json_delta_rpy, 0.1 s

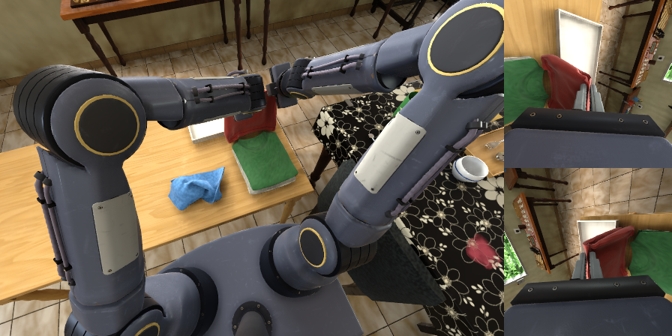R 540 -269 219, 69 1 -73, -73 -1 -69, 7. L 538 -137 219, 69 1 -73, 73 1 69, 7. Base. Camera 35 -23 726, 45 -16 -88, -33 -94 0

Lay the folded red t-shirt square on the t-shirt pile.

{"right": {"position": {"x": -5.0, "y": 0.3, "z": -3.1}, "grip": 0.04}, "left": {"position": {"x": -4.5, "y": -0.1, "z": -3.4}, "rotation": {"roll": 0.2, "pitch": -0.3, "yaw": 0.0}, "grip": 0.04}}
